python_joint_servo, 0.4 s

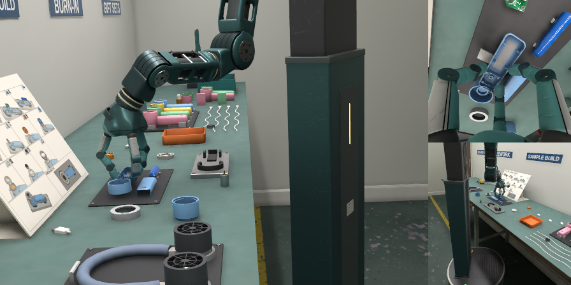R joints -80 8 86 -32 -69 -124, 201 377 39, 0 0 -100, -87 -49 0, 39, tips 0 -32 152, 22 13 151, -22 13 151. Torso joints 765. Base. Camera -669 1327 379, 54 -81 -21, -84 -55 -5
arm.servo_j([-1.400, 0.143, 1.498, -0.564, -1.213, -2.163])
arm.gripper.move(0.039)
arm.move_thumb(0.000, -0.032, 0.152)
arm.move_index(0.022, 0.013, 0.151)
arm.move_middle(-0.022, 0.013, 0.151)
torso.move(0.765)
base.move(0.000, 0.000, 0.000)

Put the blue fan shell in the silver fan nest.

arm.servo_j([-1.431, -0.084, 1.909, -0.547, -1.386, -2.242])
arm.gripper.move(0.024)
arm.move_thumb(0.000, -0.022, 0.149)
arm.move_index(0.016, 0.009, 0.148)
arm.move_middle(-0.016, 0.010, 0.148)
